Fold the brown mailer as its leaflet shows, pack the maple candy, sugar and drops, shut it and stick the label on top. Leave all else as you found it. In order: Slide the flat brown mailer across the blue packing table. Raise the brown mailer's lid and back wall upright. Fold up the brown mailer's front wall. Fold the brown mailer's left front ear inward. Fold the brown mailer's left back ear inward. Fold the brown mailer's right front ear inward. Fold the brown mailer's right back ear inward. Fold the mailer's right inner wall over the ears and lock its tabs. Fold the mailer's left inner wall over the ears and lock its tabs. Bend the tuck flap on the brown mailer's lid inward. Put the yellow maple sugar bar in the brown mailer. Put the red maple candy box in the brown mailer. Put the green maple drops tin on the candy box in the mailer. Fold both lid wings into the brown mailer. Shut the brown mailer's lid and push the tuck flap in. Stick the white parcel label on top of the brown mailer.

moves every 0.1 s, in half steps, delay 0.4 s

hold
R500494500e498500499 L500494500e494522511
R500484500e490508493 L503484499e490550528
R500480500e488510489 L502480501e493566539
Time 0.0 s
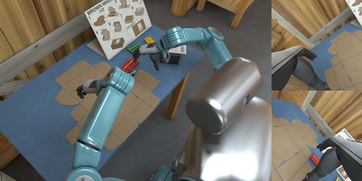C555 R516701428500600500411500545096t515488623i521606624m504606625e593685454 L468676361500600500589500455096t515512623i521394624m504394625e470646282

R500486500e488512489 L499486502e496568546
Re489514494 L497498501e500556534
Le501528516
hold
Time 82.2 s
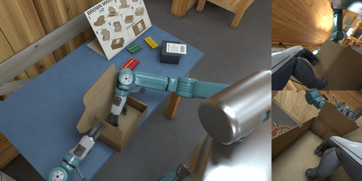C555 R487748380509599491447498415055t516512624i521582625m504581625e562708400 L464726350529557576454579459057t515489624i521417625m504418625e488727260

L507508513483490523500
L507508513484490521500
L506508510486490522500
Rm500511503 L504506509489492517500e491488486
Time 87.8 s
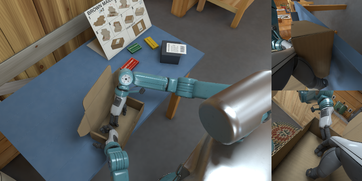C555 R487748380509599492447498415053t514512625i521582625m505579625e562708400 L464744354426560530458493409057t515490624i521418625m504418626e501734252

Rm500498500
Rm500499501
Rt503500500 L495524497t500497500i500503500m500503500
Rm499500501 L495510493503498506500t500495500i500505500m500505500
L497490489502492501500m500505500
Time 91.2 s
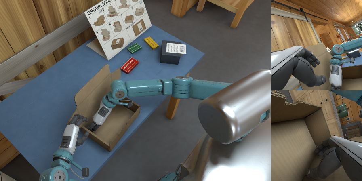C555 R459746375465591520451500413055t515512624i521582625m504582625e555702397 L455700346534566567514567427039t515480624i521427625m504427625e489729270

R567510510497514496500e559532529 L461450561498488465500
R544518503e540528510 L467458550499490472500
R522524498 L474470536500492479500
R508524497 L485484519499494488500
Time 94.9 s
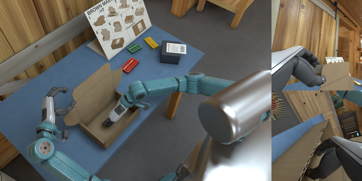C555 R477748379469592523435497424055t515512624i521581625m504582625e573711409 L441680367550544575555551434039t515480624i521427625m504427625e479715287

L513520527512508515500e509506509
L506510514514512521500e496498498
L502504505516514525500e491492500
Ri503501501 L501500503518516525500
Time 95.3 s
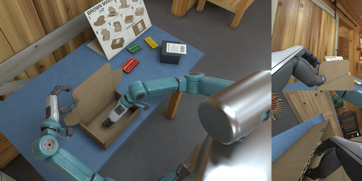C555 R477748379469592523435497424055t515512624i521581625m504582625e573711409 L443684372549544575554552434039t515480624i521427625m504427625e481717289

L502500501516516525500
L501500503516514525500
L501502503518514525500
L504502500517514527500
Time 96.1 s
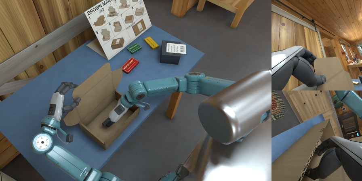C555 R477748379469592523435497424055t515512624i521581626m504582625e573711409 L446685374549543576518580443039t515480624i521427625m504427625e480714293

Ri503501500 L508506493521512529500t498500501i501501500
L508506493521512529500t496500501
L509506496521512529500t495500500
L509506496521510529500t494500500i501503500
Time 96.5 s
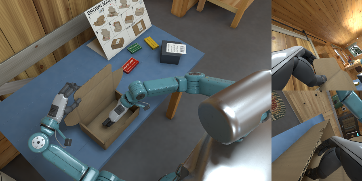C555 R477748379469592523435497424055t515512624i521581626m504582625e573711409 L447685373546542578495589454039t517480624i520426625m504427625e478712293

L509508496520510531500t493500499
L508510497522510532500t492500499i501504499
L508510497521512534500t491500499
L506512497519510533500t490500499i502504499
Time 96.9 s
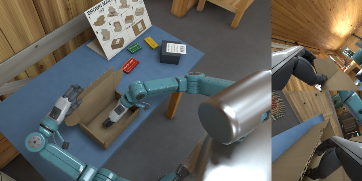C555 R477748379469592523435497424055t515512624i521582625m504582625e573711409 L449686371544540580473591469039t519480625i520425626m504427625e477709295

L506512497519508533500
L506514497519508533500t496497500i501502500m500501500
Ri502501501 L506514497518508534500t498493499i500504500m500502500
L506514497518508534500t499489498i500506499m500503499
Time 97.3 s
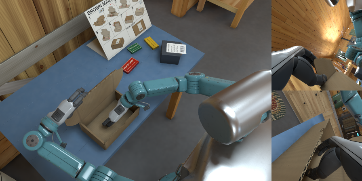C555 R477748379469592523435497424055t515512624i521582625m504582625e573711409 L451687370541538583452586485039t518480624i520426625m504427625e476706296

L506514497518508534500i500507499m500503499
L505516498518508534500t497494499i500506499m500501500
Ri503502500 L504518500518506534500t497497500i501505500e491494491
L502518501517504536500t496499500i501504500m500499501e490496485
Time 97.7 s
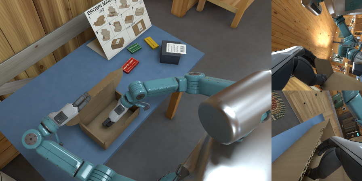C555 R477748379469592523435497424055t515512624i521581625m504582625e573711409 L453689369537535586433574499037t518478624i521425625m504428625e475705297

L502518501517504536500e489496483
L501518503514506537500t497500500m500499500e488492485
L501518503513506536500t497501500i501503500m500499500e490492488
Ri503502501 L501516503513506536500
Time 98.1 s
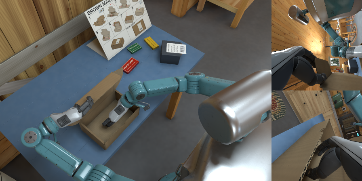C555 R477748379469592523435497424055t515512624i521582625m504582625e573711409 L454692368533531589418555511035t519476624i520425625m504429625e474703296

L499514502514504534500t497500500
L499514502512504529500e492496485
L499512502508504523500
L496508503505504516500
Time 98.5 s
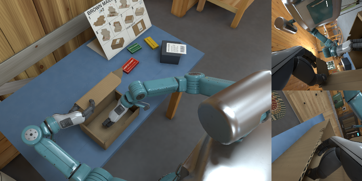C555 R477748379469592523435497424055t515512624i521582625m504582625e573711409 L454695368529529591407531519037t518478624i520425626m504428625e472702293

L496504503503502511500
hold
L499502502
L499502502499502502500
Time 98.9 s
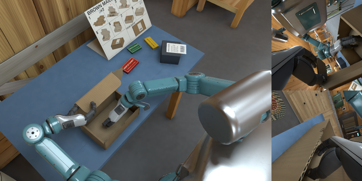C555 R477748379469592523435497424055t515512624i521582625m504582625e573711409 L454697368526527593403512523037t519478624i520425626m504428625e471702291

hold
hold
R499502502500500500500
hold
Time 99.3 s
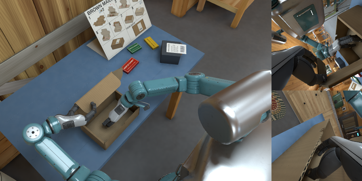C555 R477748379469592523435497424055t515512624i521582625m504582625e573711409 L454697368525527593403509524037t519478624i520425626m504428625e471702291

hold
Ri501500500
hold
R500500500500500500500i500499500
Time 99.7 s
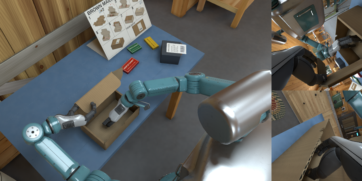C555 R477748379468592522435496424056t515512624i523583626m504582625e574711409 L454698368526527593403509524037t518478624i520425626m504428625e471702291

hold
Ri499499500
hold
Rt500497500i499503500m500503500 Lt497500500m500499500
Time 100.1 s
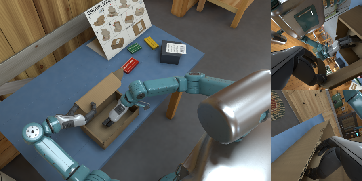C555 R477747379469592522435496424056t515512624i523583626m504582625e574711409 L454698368526527593403509525037t518478624i521425626m504428625e471701291

Rt500491500i499508499m500509500 L499498502497498494500t497501500i500501499m500498500
Rt500489500i499511499m500511500 L499494502494496486500t497503500i500499500m500496500
Ri499508500 L500490500490494477500t497504500i500497500m500496500
L500490500488494471500t497504500i501497500
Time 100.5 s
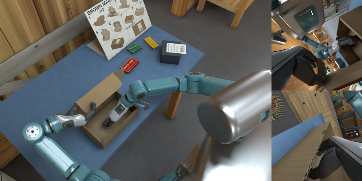C555 R477747379469592522435496424055t515512624i522582626m504582625e574711409 L454697368526527593404509525037t518479624i521425626m504428625e471701291

L499488502485494467500m500498500
L499488502485494467500t497503500i501498500
L499488502485494467500
R500498500501500498500 L499488502486494466500
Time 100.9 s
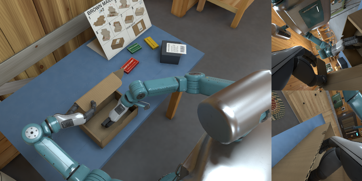C555 R477747379469592522435496424076t515501624i521593625m504593625e574711409 L454696368527528592405523521043t517482625i520424626m504424625e471701291

R504486497504498493500 L496488503486494466500t498501499
R508470497504498493500 L495490504485492467500t498500499
R512436495500498496500 L495490504485492469500
R514410496497500496500 L495490504485492469500t500499500
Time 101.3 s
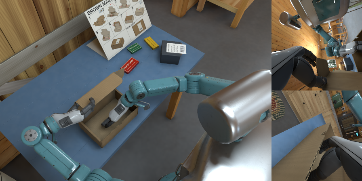C555 R477747379469592522435496424078t515500624i521593626m504593625e574711409 L454693368531531590413547513048t515485625i521423625m504423625e472702292

R518396500497500496500 L494490503485492467500t501499501
R525404509496504495500 L495492502484492467500t502499501i500501500
R545438539496512495500 L496492503485492467500
R564478568496520495500 L496494503485490467500
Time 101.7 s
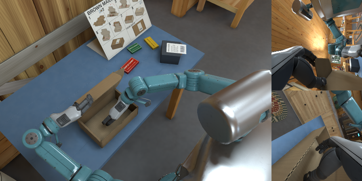C555 R479738379472593523436500423078t515500624i521593626m504593625e572708411 L453691369534533588426567503048t513485624i521422625m504422625e473704292

R573502584494524495500 L496496503485488467500e509526478
R573506584494526495500 L497496501485488469500
R572504583494524495500 L496496500485490469500
R570504586496522495500 L496496500485490467500
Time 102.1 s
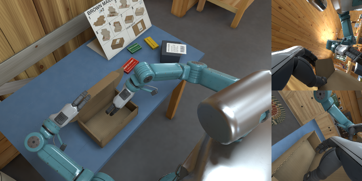C555 R487722384476594522432500427078t515500624i521593626m504593625e573700416 L452689370536534587445583490047t515484625i521423625m504422625e474708291

R565506591497516496500 L495496497485490467500
R560504593497510496500 L492492489485490472500
R553502596 L479482462491494484500
R547502590501502498500 L471474439497498494500
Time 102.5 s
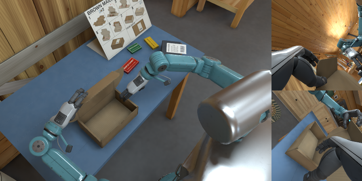C555 R502722402483596522420499440078t515500624i521593626m504593625e590701425 L451688370538536586467591477047t515484625i521423625m504422625e476713286

R528500558 L480480453
R509500521 L491492482
R501500503500500500500
hold
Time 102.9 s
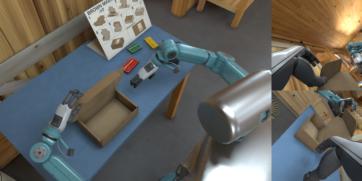C555 R515723422486597521416500446078t515500624i521593626m504593625e606699429 L448686365539536585484593467047t515484625i521423625m504422625e477716281

R502500505 L500500496t500503500i500497500m500497500
R520502540 L495500475t500508500i500492500m500492500
R539502577 L488502451
R549500596 L485506426502500510500
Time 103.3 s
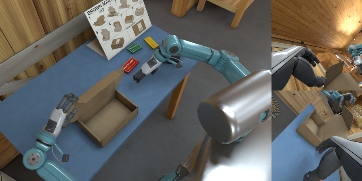C555 R517723427486597522416500446078t515500624i521593626m504593625e610698430 L446684360539536585484593468047t515484625i521423625m504422625e476715278

R550500599 L487510417503502520500
R550500599 L497514433503504529500
R550500599 L507516456504504536500e495494466
R552500599 L512518468503504538500e497496471
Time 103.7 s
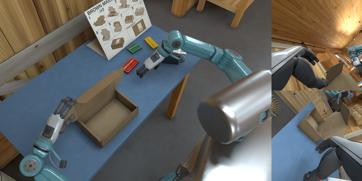C555 R522723437486597522416500446078t515500624i521593626m504593625e614696431 L445684353539536585483593468060t515491625i521416625m504415625e476715275

R550502599 L512518468503504538500
R548500598 L511518470505504537500
R547500595 L511518470505504537500
R541500585 L511518470503504538500
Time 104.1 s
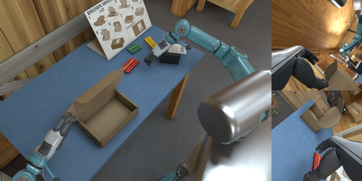C555 R533723458486597521416500446078t515500624i521593626m504593625e618693432 L445687341531542585462588470062t515492625i521415625m504415625e475715266

R534500568 L512518468503504538500
R518500539 L512520468503504538500
R506500514 L513518471504504536500
L513518471505504537500
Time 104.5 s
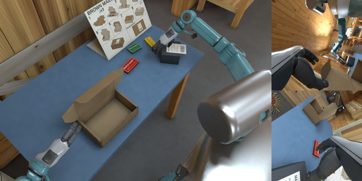C555 R543723479485597521416499446078t515500624i521593626m504593625e615690433 L447691334521547586439575474062t515492625i521415625m504415625e476715261

L512518468505504539500
L512520468503504538500
L511520470503504538500
L511520470504504536500
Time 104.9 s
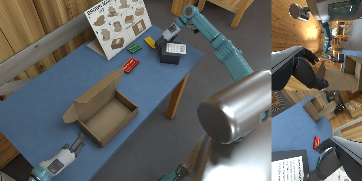C555 R546723486486597521416500446078t515500624i521593626m504593625e610686434 L449695328510549587420556478062t515492625i521415625m504415625e477716256

L514518469504504536500e516500457
L513520471504504536500e517494446
L511520470504504536500e518496453
L509516475504504531500
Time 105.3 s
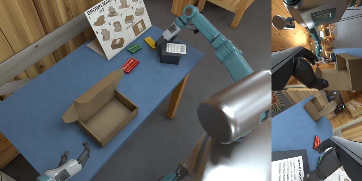C555 R546723486486597522416500446078t515500624i521593626m504593625e610686434 L451699321499548588407532481062t515492625i521415625m504415625e480717250

L507512483502502522500
L505506491501502512500
hold
hold
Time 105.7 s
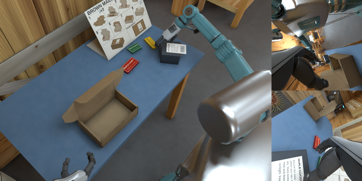C555 R546723486486597522416500446078t515500624i521593626m504593625e610686434 L453703315489543589402507484062t515492625i521415625m504415625e484717241

hold
hold
hold
R501500498
R501498498
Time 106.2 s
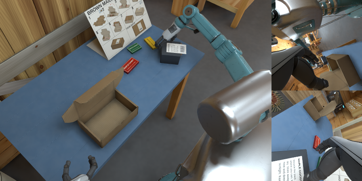C555 R546723486486597522416500446078t515500624i521593626m504593625e610686434 L454704313487542590401500485062t515492625i521415625m504415625e486718239

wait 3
B501500500
B508497500
B522491500
B536485500
B546482500
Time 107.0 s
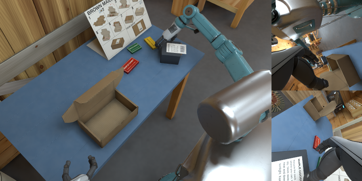C555 R546723486486597522416500446078t515500624i521593626m504593625e610686434 L454704313487542590401500485062t515492625i521415625m504415625e486718239

B550480500
B547481500
B538485500
B525490500
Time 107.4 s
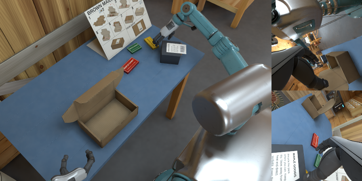C555 R542723493486597522416500446078t515500624i521593626m504593625e606686442 L450704321487542590401500485062t515492625i521415625m504415625e482718247

B511496500
hold
hold
hold
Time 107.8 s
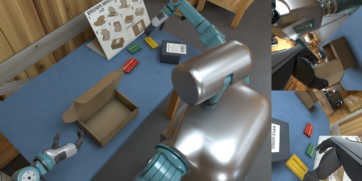C555 R531724513486597521416500446078t515500624i521593626m504593625e596686461 L439704341487542590401500485062t515492625i521415625m504415625e471718266

hold
hold
hold
R500520500
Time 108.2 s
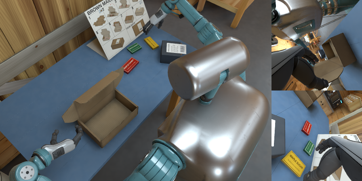C555 R530723515486597522416500446078t515500624i521593626m504593625e594686464 L438704343487542590401500485062t515492625i521415625m504415625e470718269

R500540500
R501560498
R501568498
R501562498
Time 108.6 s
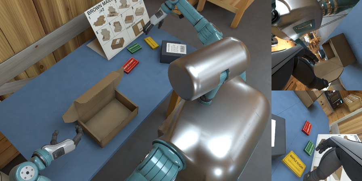C555 R530723515486597522416500446078t515500624i521593626m504593625e594686464 L438704343487542590401500485062t515492625i521415625m504415625e470718268

R500546500
R500526500
hold
hold
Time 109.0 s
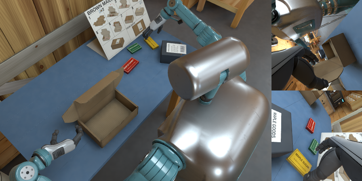C555 R530734515486597522416500446078t515500624i521593626m504593625e594691462 L438704343487542590401500485062t515492625i521415625m504415625e470718269

hold
R500514500500498500500t500505500i500496500m500495500
R500528500
R498532499t500505500m500495500
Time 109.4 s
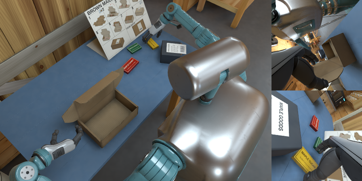C555 R530741515486597522416500446078t515500624i521593626m504593625e593693462 L438704343487542590401500485062t515492625i521415625m504415625e470718269

R498526499t500505500i500496500m500495500
R500520500t500505500i500496500m500495500
R500516500t500505500m500495500
Rt500504500i500496500m500495500
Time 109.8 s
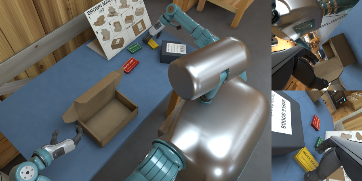C555 R530744515486597522416500445071t515504624i521591626m504590625e592694461 L438704343487542590401500485062t515492625i521415625m504415625e470718269

R500504500t500504500i500496500m500495500
Rt500504500i500496500m500495500
Rt500504500i500496500m500495500
Rt500504500i500496500m500495500
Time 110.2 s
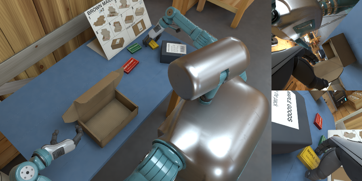C555 R530748515486597522416500445061t515509624i521586626m504584625e591695461 L438704343487542590401500485062t515492625i521415625m504415625e470718269

Rt500504500i500496500m500495500
Rt500504500i500495500m500496500
Rt500499500m500496500
Ri500495500m500501500
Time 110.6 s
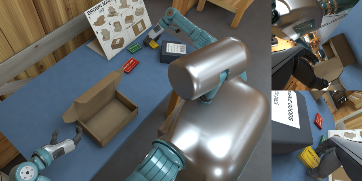C555 R530748515486597522416500445052t515513624i521584626m504578625e591695461 L438704343487542590401500485062t515492625i521415625m504415625e470718269

Ri500495500
Ri501495500
Ri501495500
Ri500494500
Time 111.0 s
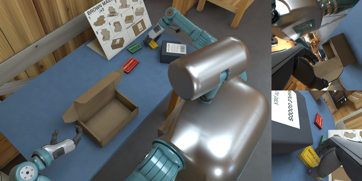C555 R530748515485597521416500445047t515515624i521580626m504574625e591695461 L438704343487542590401500485062t515492625i521415625m504415625e470718269

Ri500494500
Ri500494500
Ri500493500
Rt500502500i500497499
Rt500507500i500495499m500498500
Rt501512499i500493498m500497499
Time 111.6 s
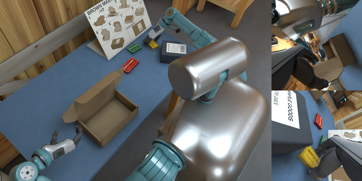C555 R530748515485597521416500445046t515514624i521575626m504575625e591695461 L438704343487542590401500485062t515492625i521415625m504415625e470718269

Rt501513498i500491498m500496499
hold
Rt501512498i500489498m500496499
Ri500490498
hold
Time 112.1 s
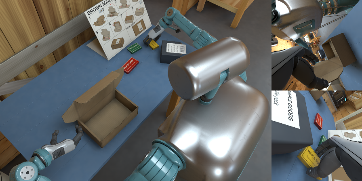C555 R530748515485597521416500445042t515516625i521573626m504574625e591695461 L438704343487542590401500485062t515492625i521415625m504415625e470718269

hold
R502476501
R500450496
R493434469
R488440437
R481456411e573506493
R479474394e568504491
